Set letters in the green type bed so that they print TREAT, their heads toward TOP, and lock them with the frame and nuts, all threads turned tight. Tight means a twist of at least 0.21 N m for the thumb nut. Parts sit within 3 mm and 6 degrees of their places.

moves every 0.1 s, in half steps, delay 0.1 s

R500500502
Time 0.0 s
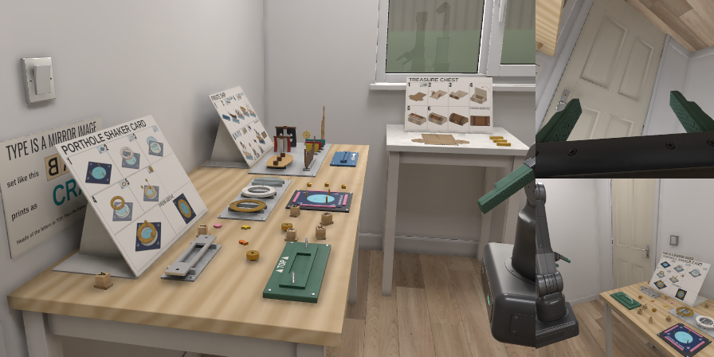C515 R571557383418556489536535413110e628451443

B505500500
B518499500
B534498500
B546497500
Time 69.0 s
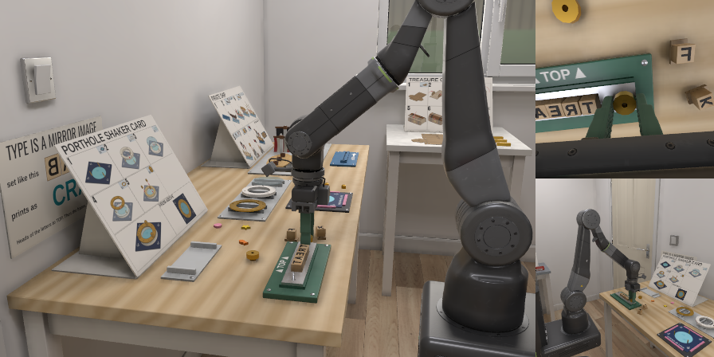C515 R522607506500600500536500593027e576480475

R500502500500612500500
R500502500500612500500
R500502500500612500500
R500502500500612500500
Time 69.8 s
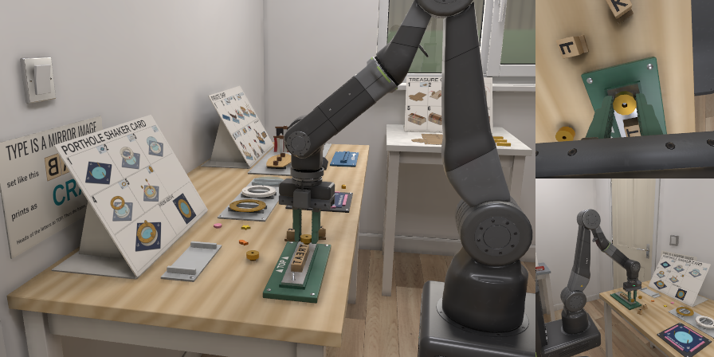C515 R521607506500600500589500455027e576481475

R500502500500612500500
R500500500500612500500
R502500500500604500500
R502500500500564500500
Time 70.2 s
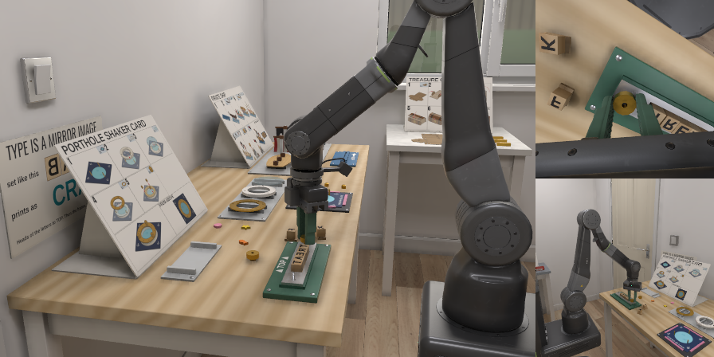C515 R521607506500600500526500403027e576481475

R502500500500522500500
hold
hold
R502502500500500500510
R502502500500500500507
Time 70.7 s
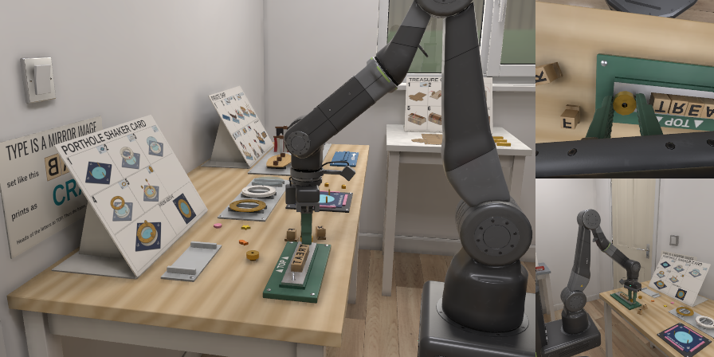C515 R521607506500600500498500400027e576481475

hold
R500500500
R500498500502492500500
R500498500502452500500
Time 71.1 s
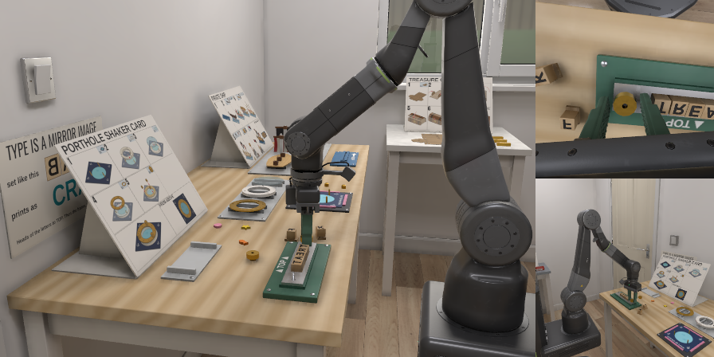C515 R521608506500600500498500400034e576481476

R502498500500408500500
R502498500500386500500
R502498500500382500500
R500498500500382500500
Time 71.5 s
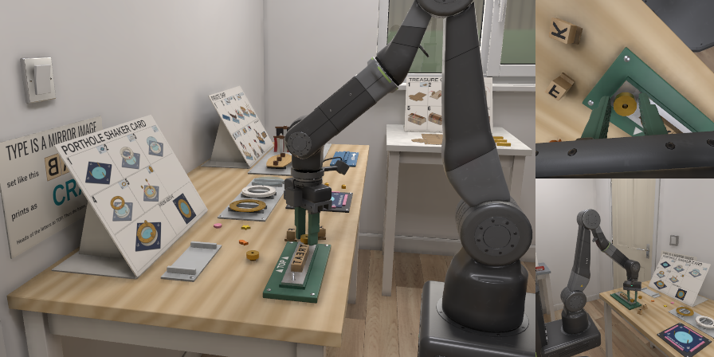C515 R521608506500600500562500422034e576481475

R500498500500384500500
R500500500500384500500
R502500500500384500500
R502500500500382498500
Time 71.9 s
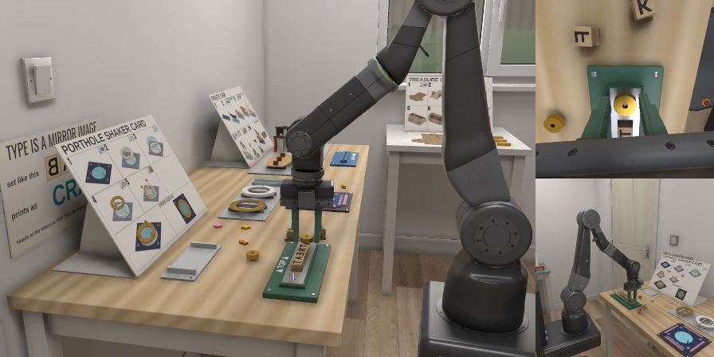C515 R521607506500600500600500498034e576481475

R500498498500382498500
R500500498500384500500
R502500500500384500500
R502500500500382500500
